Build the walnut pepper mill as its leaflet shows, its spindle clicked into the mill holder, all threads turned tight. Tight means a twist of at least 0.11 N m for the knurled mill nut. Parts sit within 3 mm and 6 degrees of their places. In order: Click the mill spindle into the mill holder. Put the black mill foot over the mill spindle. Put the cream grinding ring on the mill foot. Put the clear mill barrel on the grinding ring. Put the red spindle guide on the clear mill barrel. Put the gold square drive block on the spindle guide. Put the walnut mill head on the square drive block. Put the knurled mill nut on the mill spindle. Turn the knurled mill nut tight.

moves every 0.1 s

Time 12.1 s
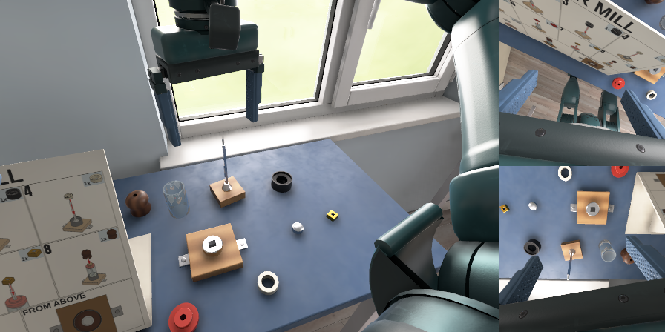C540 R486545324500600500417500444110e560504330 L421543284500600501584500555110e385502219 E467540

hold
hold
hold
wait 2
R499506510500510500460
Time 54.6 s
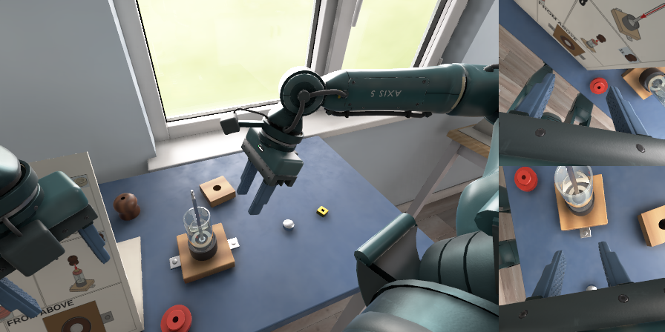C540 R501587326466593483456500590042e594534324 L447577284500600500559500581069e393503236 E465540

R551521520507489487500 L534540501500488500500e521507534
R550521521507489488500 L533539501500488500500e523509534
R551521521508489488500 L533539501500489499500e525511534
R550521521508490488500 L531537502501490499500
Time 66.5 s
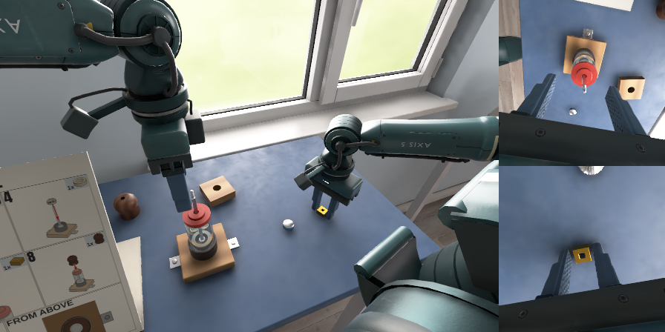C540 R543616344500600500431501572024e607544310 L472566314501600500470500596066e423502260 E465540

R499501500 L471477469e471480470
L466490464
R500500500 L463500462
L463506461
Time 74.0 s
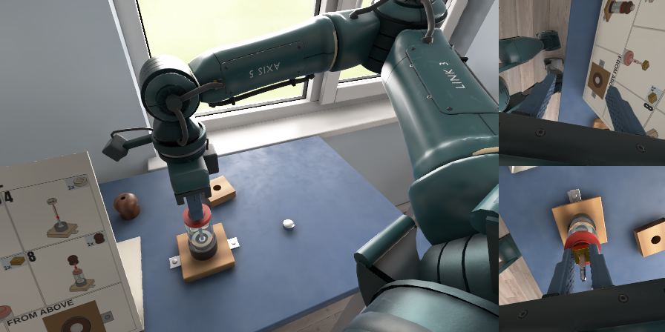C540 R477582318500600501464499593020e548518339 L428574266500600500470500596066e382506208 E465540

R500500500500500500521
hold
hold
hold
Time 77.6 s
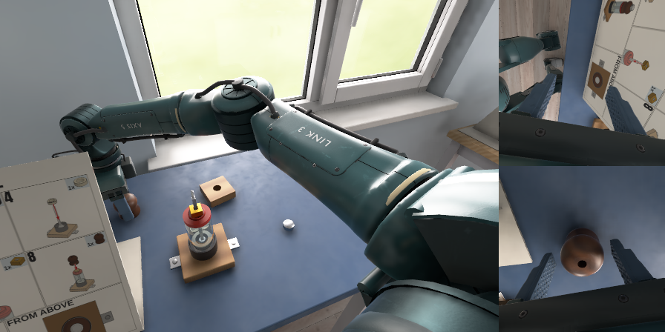C540 R427611345501600500455500589073e499542328 L428574266500600500470500596066e382506208 E465540

R500511500
hold
R500500500
R500500500500500500473
hold
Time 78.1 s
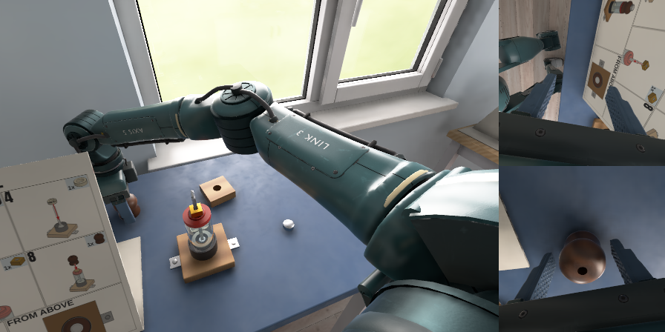C540 R427613345501600500455500589072e498544328 L428574266500600500470500596066e382506208 E465540

hold
hold
hold
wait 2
R500500500500500500492
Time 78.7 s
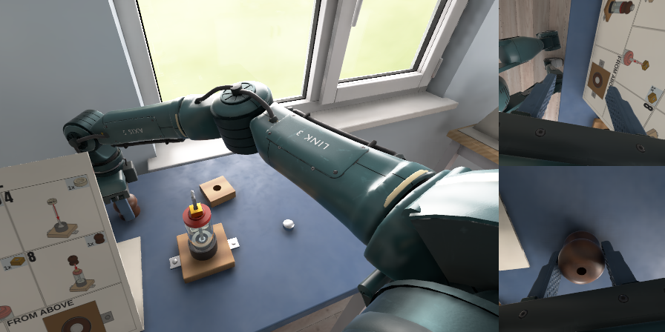C540 R427613345501600500455500589051e498544328 L428574266500600500470500596066e382506208 E465540

hold
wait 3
R501488500
R503476501
R512466501
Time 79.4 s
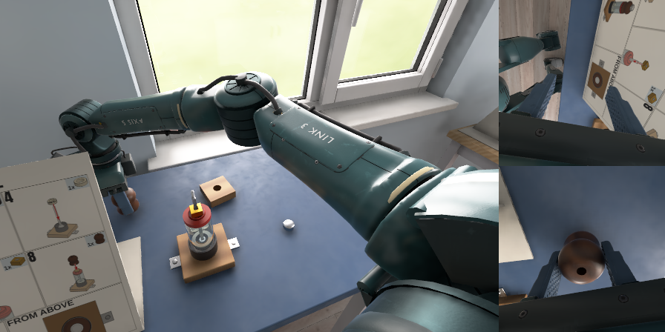C540 R429606345501600500455500589051e500541329 L428574266501600500470500596066e382506208 E465540

R522463500e527471514
R530460501
R534461499500500500500
R536462497
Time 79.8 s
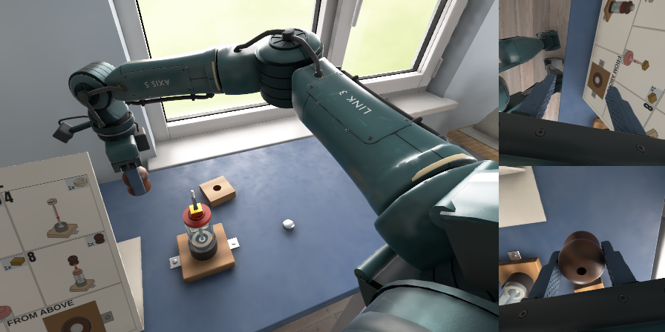C540 R441590345500600501455499589051e513529335 L428574266501600500470500596066e382506208 E465540

R537463495
R539464493
R539465491
R538467489
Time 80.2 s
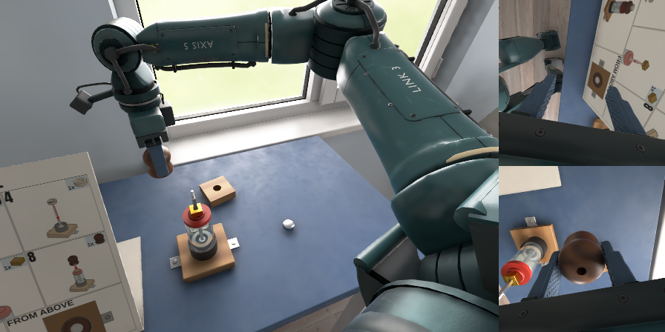C540 R458575341500600501455499589051e530520338 L428574266501600500470500596066e382506208 E465540

R538468485499501500500
R539471481
R538473476
R536480469e532488494
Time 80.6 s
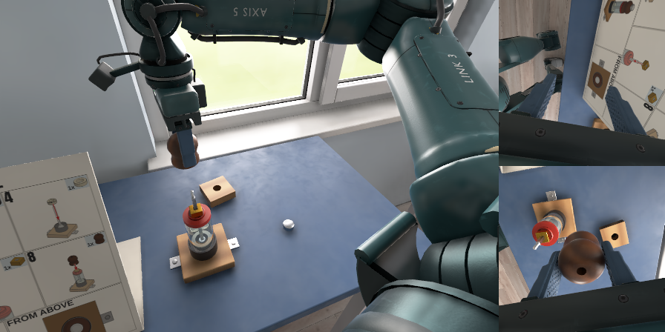C540 R474563332499600500456499590051e547515338 L428574266501600500470500596066e382506208 E465540

R531487465
R521498468
R512505475
R505506487
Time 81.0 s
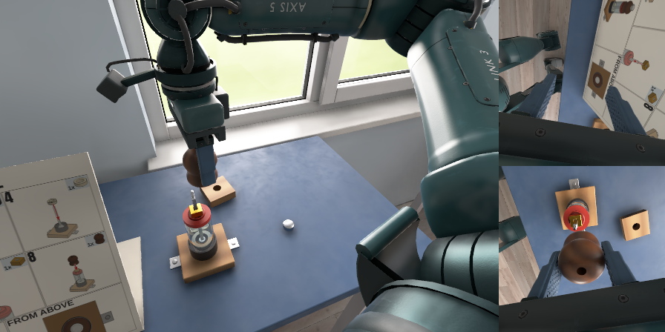C540 R482563320500600500456500590051e555513336 L428574266501600500470500596066e382506208 E465540

hold
hold
R500500500
R498501499
R491505495
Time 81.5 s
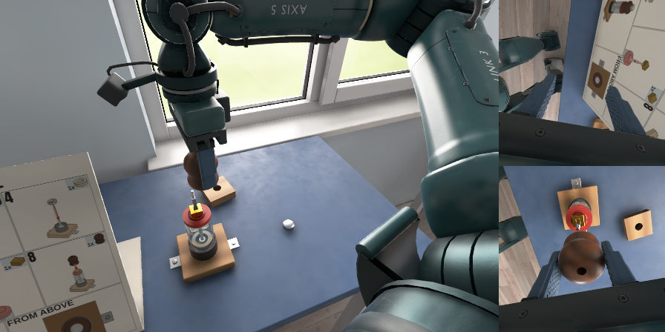C540 R482563320500600500456500590051e555513336 L428574266500600500470500596066e382506208 E465540

R485510492
R487515493
R493518496
R498519499
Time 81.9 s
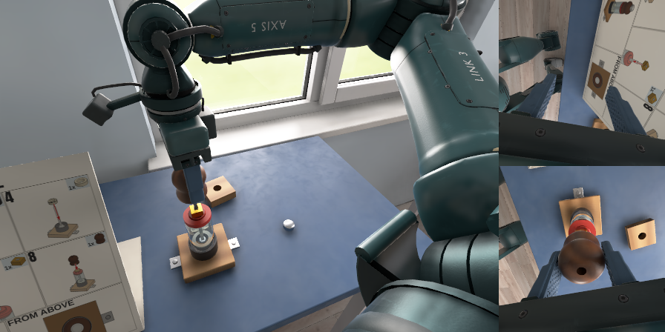C540 R477569318500600500456500590051e549514337 L428574266500600500470500596066e382506208 E465540

R500518499500499501500e500504501
R500510500
hold
R500500500
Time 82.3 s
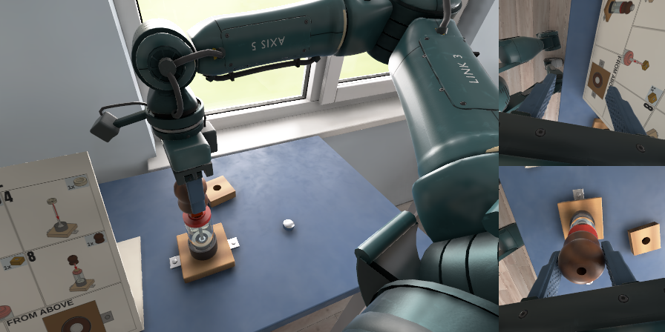C540 R477574318499600500455500589051e549515338 L428574266500600500470500596066e382506208 E465540

hold
R500500500500501500500
R500501500500504500500
R500502500500507500500
R500502500500509500500
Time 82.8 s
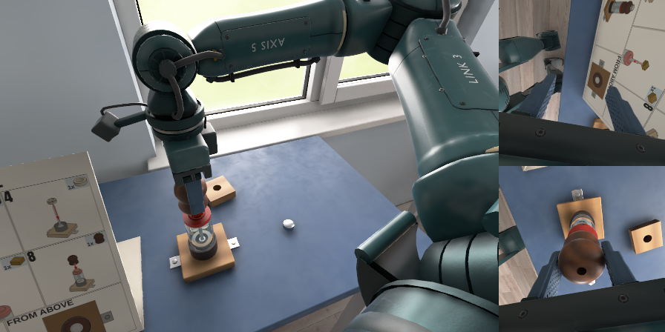C540 R477574318499600500460500592051e549515338 L428574266500600500470500596066e382506208 E465540

R500502500500510500500
R500502500500510500500
R500503500500509500500
R500503500500509500500
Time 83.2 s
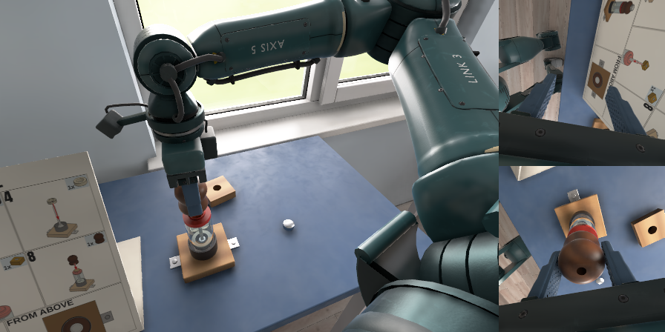C540 R477575318499600500474500596051e549515338 L428574266500600500470500596066e382506208 E465540

R501503499500509500500
R500501499500509500500
R500500500500509500500
R500501500500509500500
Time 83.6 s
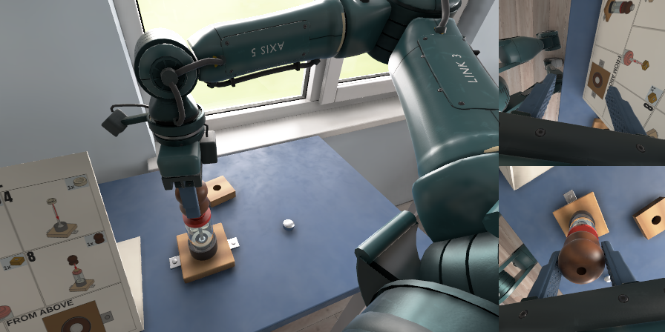C540 R477576318500600500487500599051e549515337 L428574266500600500470500596066e382506208 E465540

R500502500500510500500
R500503500500513500500
R500502500500515500500
R500502500500516500500
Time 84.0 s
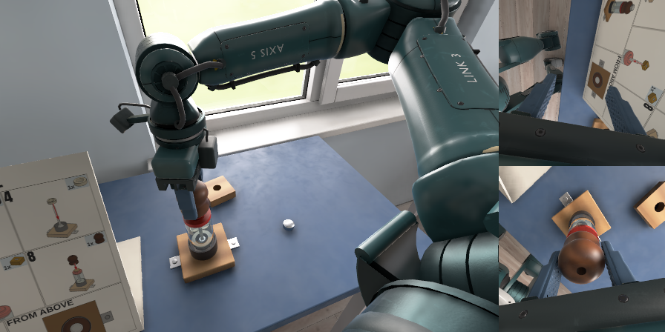C540 R477577318500600500505500600051e549515337 L428574266500600500470500596066e382506208 E465540

R500502499500516500500
R500503500500516500500
R500503500500516500500
R500503500500516500500
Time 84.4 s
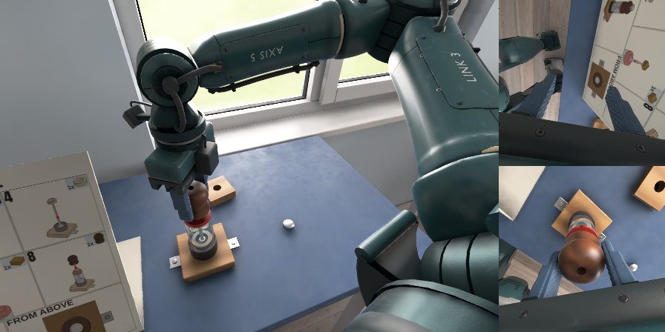C540 R477578318500600501530500596051e549514337 L428574266500600500470500596066e382506208 E465540

R500502499500516500500
R500502500500516500500
R500503500500516500500
R500503500500517500500
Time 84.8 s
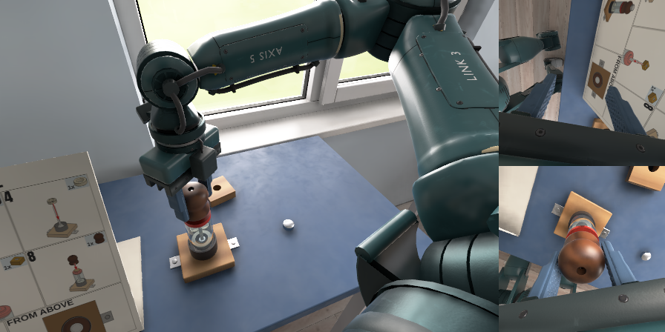C540 R477578318500600501551500586051e548514337 L428574266500600500470500596066e382506208 E465540

R500503500500517500500
R500503500500516500500
R500502500500516499500
R500502500500516499500
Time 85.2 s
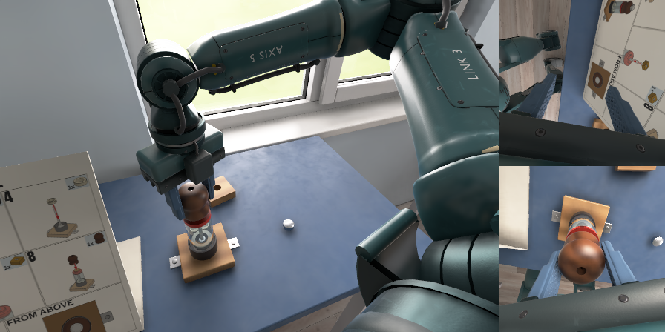C540 R477578317500600501571500571051e548513337 L428574266500600500470500596066e382506208 E465540

R500502500500516500500
R501503500500517500500
R501502500500517500500
R500502500500516499500
